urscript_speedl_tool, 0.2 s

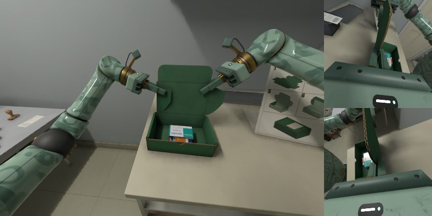R 152 165 361, -77 64 1, 11 12 99, 2. L 2 175 376, 93 34 -16, -12 -12 -99, 7. Base. Head 6 34. Camera 1167, 0 56 83, 100 0 0

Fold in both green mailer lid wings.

speedl(in_tool([0.002, 0.000, 0.001, 0.00, 0.00, -0.02]), a=5) # right
rq_move(217) # right
speedl(in_tool([0.000, 0.000, 0.000, 0.00, 0.00, 0.00]), a=5) # left
rq_move(254) # left
set_base([0.000, 0.000, 0.00])
set_head([0.00, 0.00])
